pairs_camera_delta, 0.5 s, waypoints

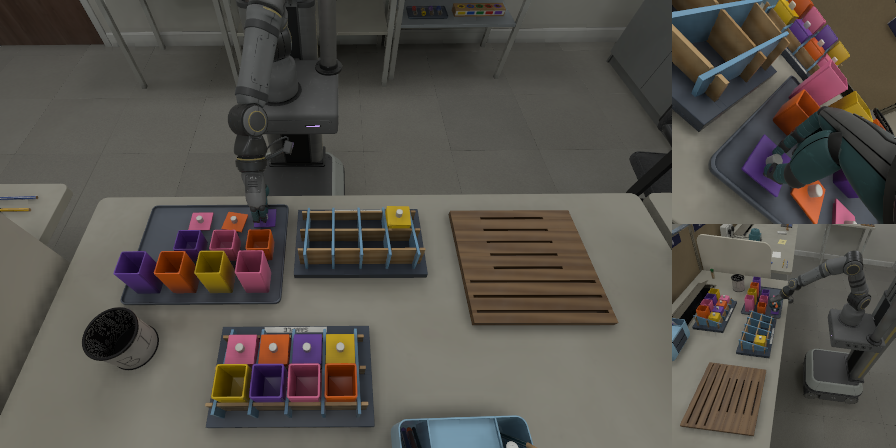R -166 -19 814, 0 55 84, -1 84 -55, 5, tips 13 24 105, 14 48 106, 6 37 62. Base. Camera 694, -1 -55 -83

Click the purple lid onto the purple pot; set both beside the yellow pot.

position x=-7 y=-15 z=-29 rotation rx=-0.3 ry=+0.0 rz=+0.1 grip=-5 thumb thumb_x=+1 thumb_y=+14 thumb_z=-4 index index_x=+2 index_y=-11 index_z=-5 middle middle_x=+0 middle_y=+0 middle_z=-4 | base forward=+0 left=+0 turn_left=+0.0
